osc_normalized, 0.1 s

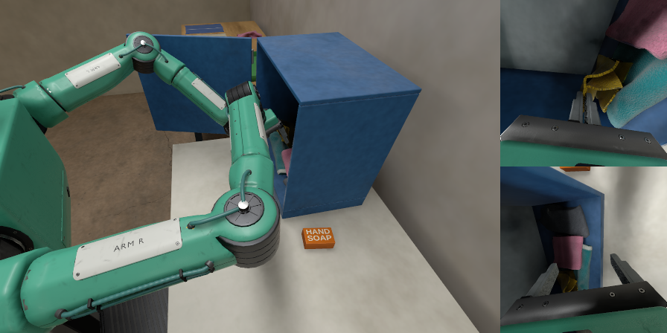R 714 -14 215, 43 -7 -90, -89 14 -43, 96. L 866 155 153, 95 4 -31, -31 -1 -95, 4. Base. Camera 371 -522 725, 33 63 -70, 89 -46 0

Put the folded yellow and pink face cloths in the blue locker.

[0.000, 0.000, 0.000, 0.000, 0.000, 0.000, -0.74, 0.006, -0.016, 0.000, 0.003, 0.012, 0.000, 1.00, 0.000, 0.000, 0.000]
